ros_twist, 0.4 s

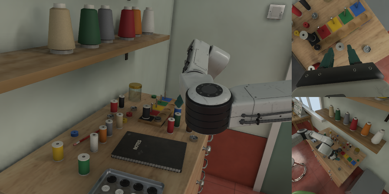R 558 -447 928, 22 -44 -87, -89 -45 0, 44. Base. Camera 975 344 1281, -29 -88 -36, -96 29 7

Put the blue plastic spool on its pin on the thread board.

twist: {linear: {x: 0.011, y: -0.015, z: -0.004}, angular: {x: 0.01, y: 0.00, z: -0.02}}
gripper: {position: 0.043}
cmd_vel: {linear: {x: 0.000, y: 0.000}, angular: {z: 0.000}}
